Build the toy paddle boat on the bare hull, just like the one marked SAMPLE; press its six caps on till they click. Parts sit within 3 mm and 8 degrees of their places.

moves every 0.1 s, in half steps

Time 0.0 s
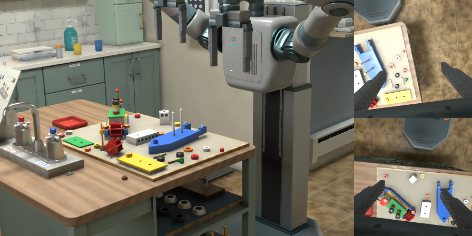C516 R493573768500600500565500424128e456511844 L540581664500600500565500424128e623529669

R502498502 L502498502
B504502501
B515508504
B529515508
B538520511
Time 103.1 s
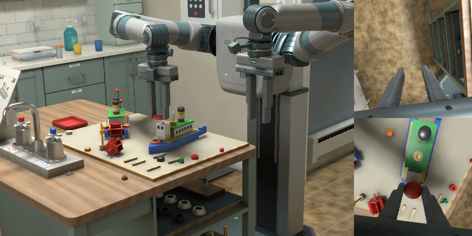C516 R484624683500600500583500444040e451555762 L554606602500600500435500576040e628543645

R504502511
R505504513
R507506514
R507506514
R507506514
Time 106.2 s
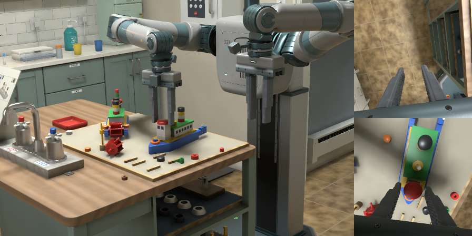C516 R486630687500600500583500444055e448558764 L554606602500600500435500576040e628543645

R500448502500502500500
R496412501500506500500
R488394499500514500500
R465416492500532500500e514454503
R440458484500554500500
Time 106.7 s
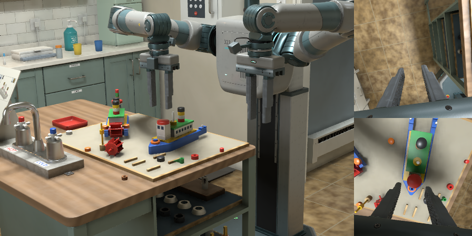C516 R484614686500600500578500438055e450550765 L554605603500600500435500576040e628543645

R420504480500570500500
R415530479500576500500
R415544479500574500500
R419550478500574500500
R421554478500572502500e501534486
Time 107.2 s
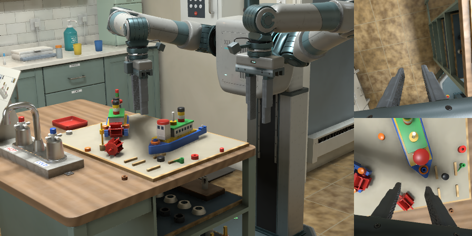C516 R467619681501600501536500407055e449553765 L554606602500600500435500576040e628543645

R421554478500572502500e505530485
R418554480500572502500
R418552480498572502500
R430546482498562502500
R445536488498548502500
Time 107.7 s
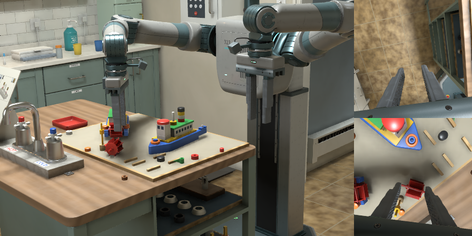C516 R450631676501600501484501401055e450560762 L554606602500600500435500576040e628543645

R469520493498528502500
R486510499500514502500
hold
hold
hold
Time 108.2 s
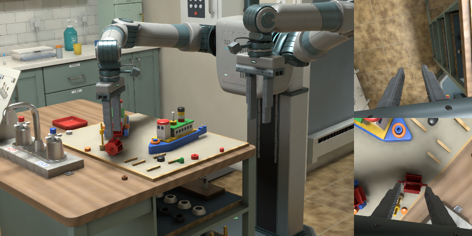C516 R446634675500600501471500404055e450563760 L554606602500600500435500576040e628543645

hold
hold
R499496504
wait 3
R499514504
R499530506
R499542506
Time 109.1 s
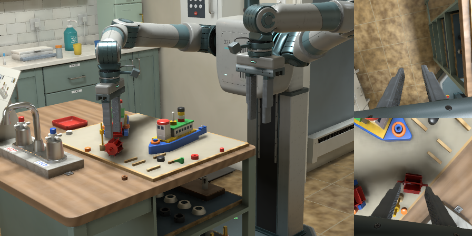C516 R446635675500600500472500404055e450564760 L554606602500600500435500576040e628543645

R499540506
R499526504
hold
hold
hold
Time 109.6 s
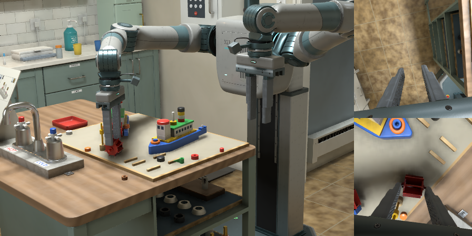C516 R445642675500600500472500404055e449567761 L554606602500600500435500576040e628543645

R502498502498500500460
R502498502498500500460
R501498504500500500460
R501498504500498500490
R503496505500498500490
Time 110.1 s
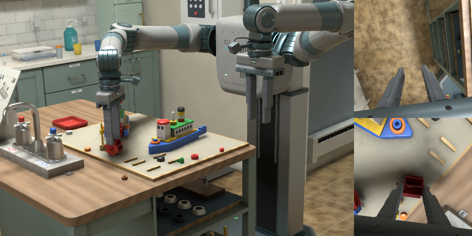C516 R445642675500600500472500404043e449567761 L554606602500600500435500576040e628543645

R515480514500492500490
R535460526500484500500e492466519
R558432544500470500500
R576412556500462500500
R586400564500456498500
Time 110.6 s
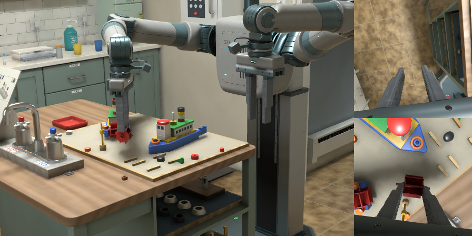C516 R455631682499600500489499401043e446559766 L554606603500600500435500576040e628543645

R589398567500456498500
R591402568502454498500
R595410571502452498500e497444530
R602424574502448498500e500450527
R611442580502444498500e501458525
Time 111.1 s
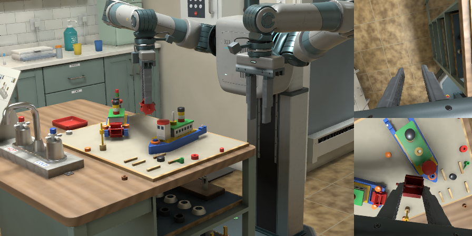C516 R475612696499600499524499403043e444546775 L554606602500600500435500576040e628543645

R618460584502440498500e500472516
R620474586502440498500e502480511
R621484589502438498500e506484501
R620498586502440498500
R610528578502446498500
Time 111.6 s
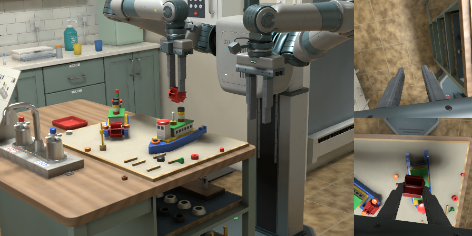C516 R501608714499600499563500423043e445540778 L554606603500600500435500576040e628543645

R592562566500454498500
R570598553501464496500
R550618540501474496500
R531612525500484498500
R517590514
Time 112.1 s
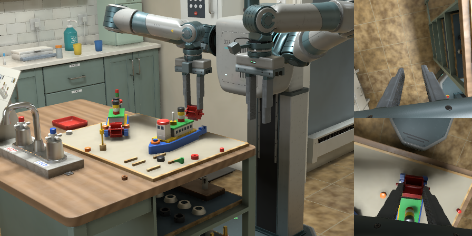C516 R513629722500600500579500439043e445550772 L554606602500600500435500576040e628543645

R507552506
R503524505
hold
R500498502500500500500
hold
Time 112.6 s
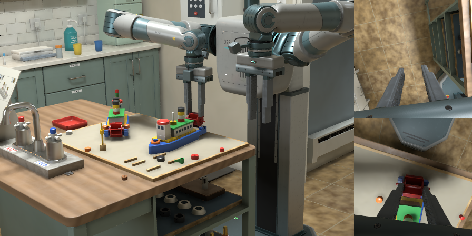C516 R514634723500600500579500439043e444555770 L554606603500600500435500576040e628543645

hold
hold
R499504504
R499508504
R500512502
R500512502
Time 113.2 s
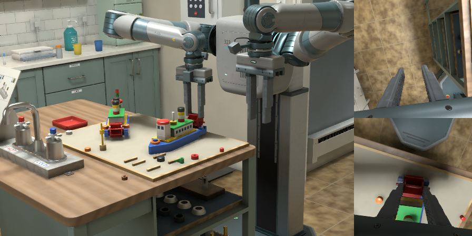C516 R513635722500600500579500439043e444556770 L554606602500600500435500576040e628543645

R500512502
R500514502
R500514502
R500514502
R500512502
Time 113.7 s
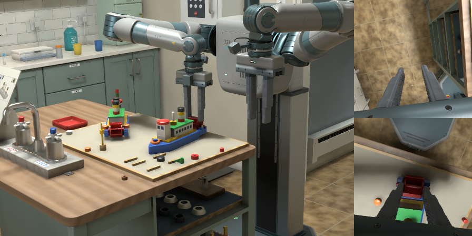C516 R513638722500600500579500439043e444558770 L554606602500600500435500576040e628543645

R499510504
R499506504
hold
hold
R502500502500500500510
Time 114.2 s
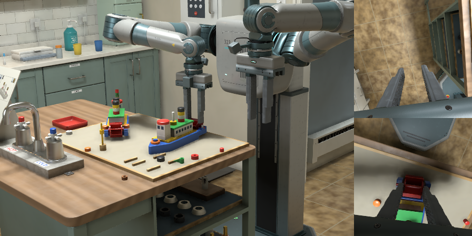C516 R513640722500600500579500439043e444559769 L554606602500600500435500576040e628543645

R502500502500500500506
hold
hold
R500492502
R500470502e501478506
